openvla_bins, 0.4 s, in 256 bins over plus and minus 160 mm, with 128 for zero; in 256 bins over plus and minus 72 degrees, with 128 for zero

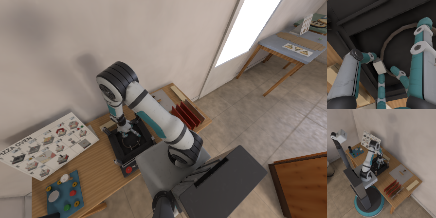R -298 183 910, 0 56 83, -66 62 -42, 50, tips 0 -33 146, 108 -35 134, 19 26 146, -20 27 147, -108 -35 134. Base. Camera 906, 0 -56 -83

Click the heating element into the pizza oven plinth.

128 123 120 128 128 128 81 128 128 128 129 128 128 128 128 128 128 128 128 127 128 128 128 128 128
